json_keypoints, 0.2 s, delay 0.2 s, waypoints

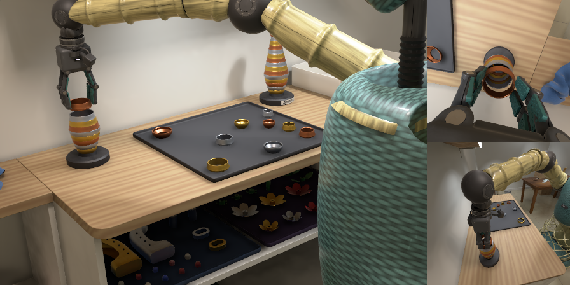R 927 209 183, 8 -2 -100, 19 98 0, 59. Camera -550 919 669, 73 -57 -37, -63 -77 -5
{"arm": {"points": [916.7, 211.1, 302.9, 919.1, 170.3, 183.4, 934.2, 247.6, 183.2]}}

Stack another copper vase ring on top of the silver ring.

{"arm": {"points": [915.3, 208.8, 297.7, 918.7, 169.8, 178.0, 932.1, 244.6, 178.1]}}
